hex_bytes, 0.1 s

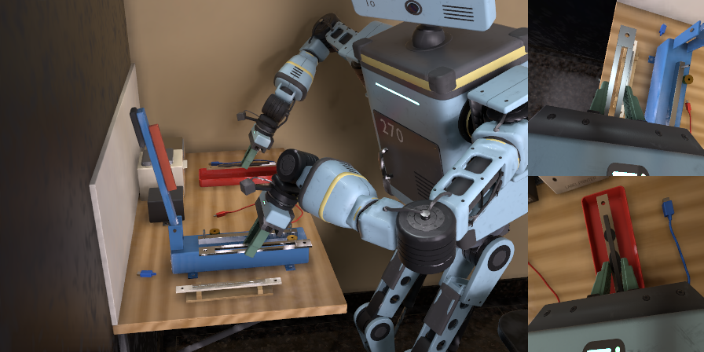R -68 753 1657, -48 88 -6, -11 0 99, 19. L -37 662 1021, -50 87 -6, -12 0 99, 27. Base. Camera 811, 0 44 90, 100 1 0

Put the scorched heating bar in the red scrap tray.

7C47FE864800800800FFF800800800800800800FFB800800800
